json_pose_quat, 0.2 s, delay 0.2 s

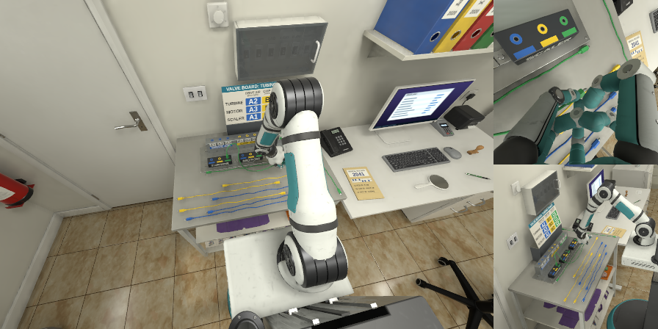R 574 -148 931, 16 -57 -81, -98 -18 -6, 14, tips 0 -2 144, 26 -8 108, 16 21 108, -4 15 146, 20 7 93. Base. Camera 15 173 1732, 58 -12 -81, -20 -98 0
{"arm": {"position": [0.574, -0.148, 0.931], "rotation": [0.175, 0.722, -0.618, 0.257], "gripper": 0.014, "thumb": [0.000, -0.002, 0.144], "index": [0.026, -0.008, 0.108], "middle": [0.016, 0.021, 0.108], "ring": [-0.004, 0.015, 0.146], "little": [0.020, 0.007, 0.093]}, "base": [0.000, 0.000, 0.000]}

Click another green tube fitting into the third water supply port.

{"arm": {"position": [0.593, -0.154, 0.966], "rotation": [0.067, 0.663, -0.698, 0.263], "thumb": [0.000, 0.015, 0.129], "index": [0.026, -0.008, 0.109], "middle": [0.016, 0.022, 0.108], "ring": [0.001, -0.004, 0.135], "little": [0.020, 0.007, 0.094]}}
